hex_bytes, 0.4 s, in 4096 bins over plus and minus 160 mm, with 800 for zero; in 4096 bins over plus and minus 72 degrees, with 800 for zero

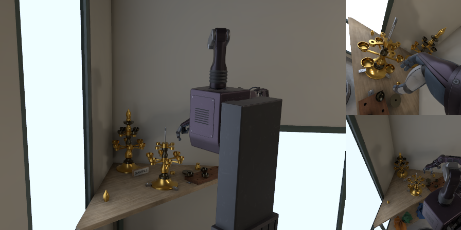R 78 487 1794, -3 98 -18, -99 -1 13, 49, tips 12 9 104, 20 70 106, 5 70 105, -8 34 55, -18 33 49. Base. Camera 704, 0 20 98, 100 -2 0

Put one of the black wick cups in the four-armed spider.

7E4687BCC80F73878F64E800800800800800800800800800800800800800800800800800800
